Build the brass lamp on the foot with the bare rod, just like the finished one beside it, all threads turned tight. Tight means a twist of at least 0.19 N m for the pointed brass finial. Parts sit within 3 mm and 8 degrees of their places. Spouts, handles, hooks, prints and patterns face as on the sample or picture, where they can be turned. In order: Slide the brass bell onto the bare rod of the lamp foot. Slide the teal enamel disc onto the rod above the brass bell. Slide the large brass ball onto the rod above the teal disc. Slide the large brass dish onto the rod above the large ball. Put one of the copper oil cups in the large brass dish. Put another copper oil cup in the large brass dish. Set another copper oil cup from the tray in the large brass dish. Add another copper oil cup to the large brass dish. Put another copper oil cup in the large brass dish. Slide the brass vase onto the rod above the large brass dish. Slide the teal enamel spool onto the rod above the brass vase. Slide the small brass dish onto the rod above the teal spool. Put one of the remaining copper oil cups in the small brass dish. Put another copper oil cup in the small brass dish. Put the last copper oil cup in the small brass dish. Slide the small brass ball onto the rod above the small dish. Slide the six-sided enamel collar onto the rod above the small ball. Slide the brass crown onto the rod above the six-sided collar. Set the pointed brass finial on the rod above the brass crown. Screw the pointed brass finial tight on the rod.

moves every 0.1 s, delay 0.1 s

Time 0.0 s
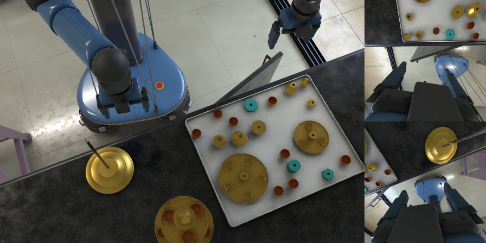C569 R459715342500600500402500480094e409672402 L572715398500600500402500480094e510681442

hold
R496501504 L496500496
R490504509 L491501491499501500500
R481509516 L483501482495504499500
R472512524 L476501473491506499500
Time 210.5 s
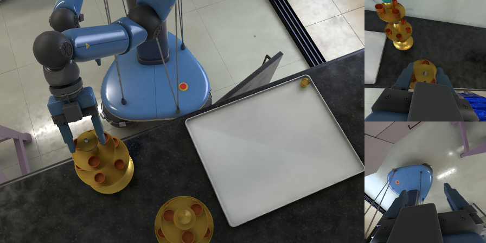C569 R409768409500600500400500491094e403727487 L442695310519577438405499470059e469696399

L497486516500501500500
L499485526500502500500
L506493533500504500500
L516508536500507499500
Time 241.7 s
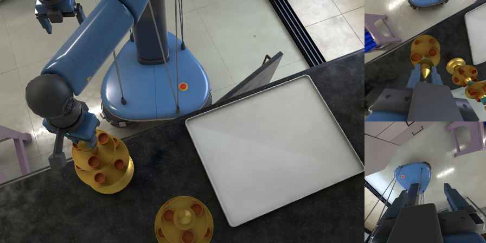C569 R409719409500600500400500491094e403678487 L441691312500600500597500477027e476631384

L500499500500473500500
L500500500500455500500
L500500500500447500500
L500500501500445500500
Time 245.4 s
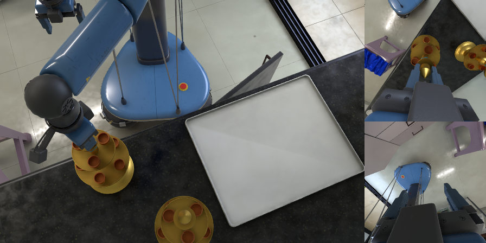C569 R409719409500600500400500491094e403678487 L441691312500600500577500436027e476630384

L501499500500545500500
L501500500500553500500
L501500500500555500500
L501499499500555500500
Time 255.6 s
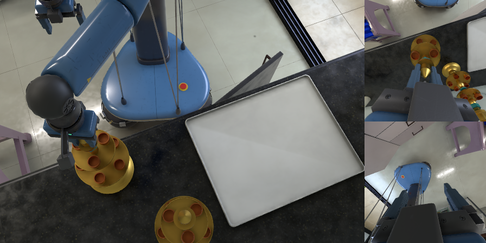C569 R409719409500600500400500491094e403678487 L441691312500600500599500485027e476631384

hold
hold
hold
hold
L500499501500499500510
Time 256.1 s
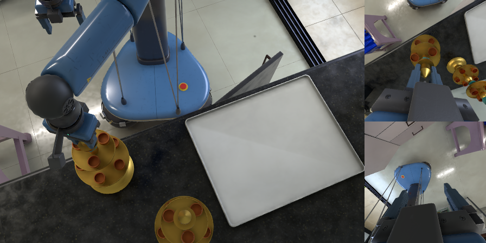C569 R409719409500600500400500491094e403678487 L441691312500600500597500474027e476631384

L500499501500497500506
L500499501500495500500
L500499501500491500500
L500499501500473500500
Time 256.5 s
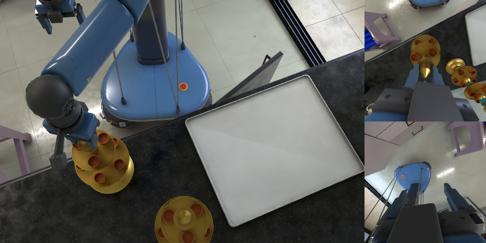C569 R409719409500600500400500491094e403678487 L441691312500600500598500480033e476631384

L500500500500455500500
L500500500500447500500
L500500500500445500500
L500500500500445500500
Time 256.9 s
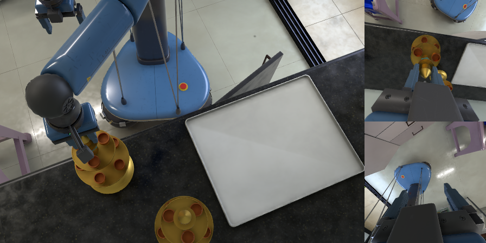C569 R409719409500600500400500491094e403678487 L441691312500600500590500545033e476631384

L500500500500445500500
L500500500500445500500
L500500500500445500500
L500499500500445500500
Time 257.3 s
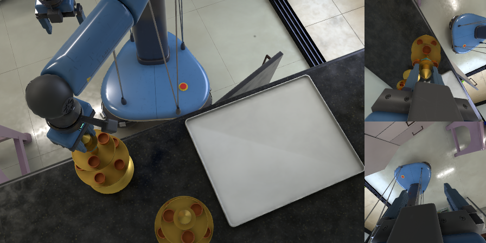C569 R409719409500600500400500491094e403678487 L441691312500600500527500596033e476630384

L501499501500445500500
L501500501500445500500
L500500500500445500500
L500499500500445500500
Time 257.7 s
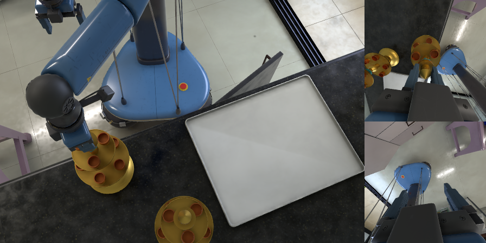C569 R409719409500600500400500491094e403678487 L441691312500600500447500585033e476631384

L500499500500445500500
L500500500500445500500
L500500500500445500500
L500500500500445500500
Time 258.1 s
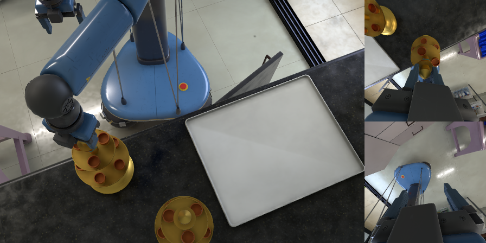C569 R409719409500600500400500491094e403678487 L441691312500600500402500518033e476630384

L500499500500445500500
L500499500500446500500
L500500501500446500500
L500500500500445500500
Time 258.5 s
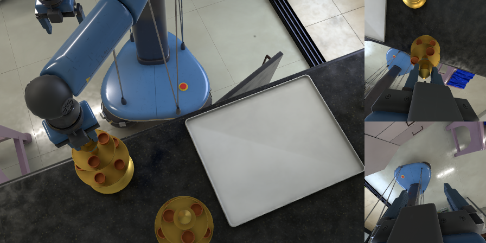C569 R409719409500600500400500491094e403678487 L441691312501600500420501440033e476629384

L500500500499445500500
L500499500499445500500
L500500501500445500500
L500500500500445500500
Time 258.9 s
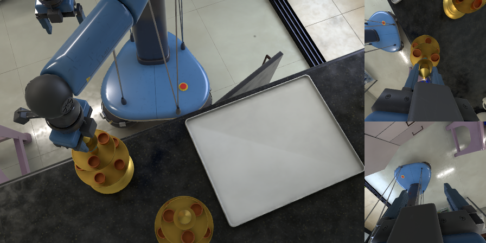C569 R409719409500600500400500491094e403678487 L441691312500600500491500400033e476630384

L500500500500445500500
L500499500500445500500
L500499500500449500500
L500499500500468500500
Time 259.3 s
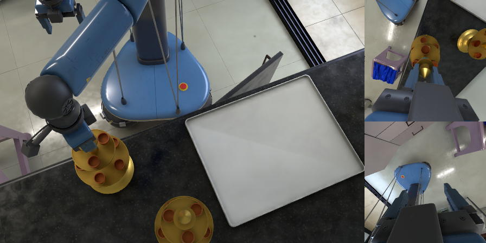C569 R409719409500600500400500491094e403678487 L441691312500600501567500425033e476630384

hold
hold
hold
L500500500499501500487
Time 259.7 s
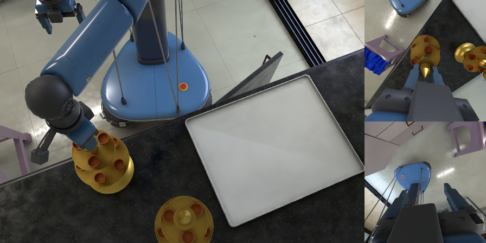C569 R409719409500600500400500491094e403678487 L441691312500600501579500439033e476629384

L500500500499502500500
L500500501500504500500
L500500501500510500500
L501500500500527500500
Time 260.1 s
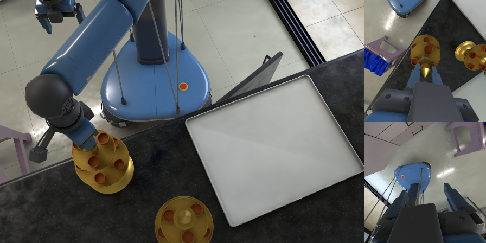C569 R409719409500600500400500491094e403678487 L441691312500600500576500435027e476630384

L501500500500545500500
L501500500500553500493
L501500500500555500500
L501500499500555500500
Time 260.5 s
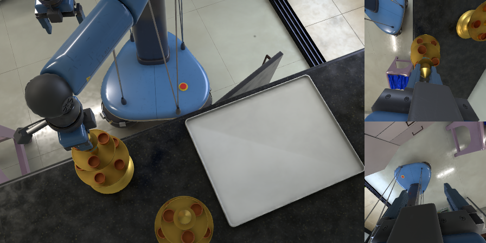C569 R408719410500600500400500491094e403678487 L441691312500600500520500402027e476631384

L501500499500555500500
L501500499500555500500
L501500498500555500500
L501500498500555500500
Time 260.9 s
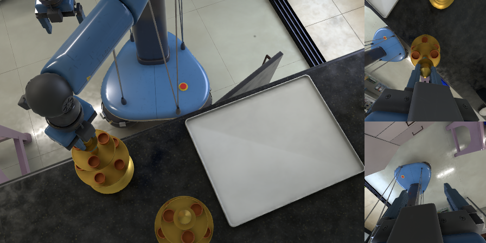C569 R409719410500600500400500491094e403678487 L441691313500600500441500420027e476631384

L501500498500554500500
L501500498500555500500
L500500497500555500500
L500500497500555500500
